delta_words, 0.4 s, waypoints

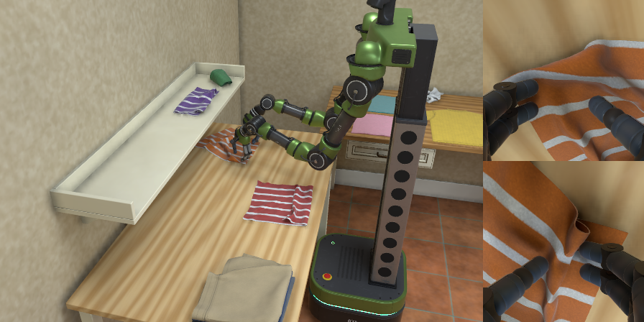R 15 1154 2153, -11 99 0, 99 11 4, 28, tips 0 -22 145, 12 23 146, -12 22 146. L -36 1148 1993, -15 98 16, -67 -22 71, 46, tips 0 32 146, 12 -31 147, -12 -30 146. Base. Camera 1182, -1 51 86, 100 2 0

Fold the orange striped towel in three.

R right 8 down 1 away 8 tipleft 2 close 4t500503499i500498500m500496500 L left 1 up 1 near 4 tipaway 2 tipleft 2 open 1t500500500i500500500m500500500 B500500500
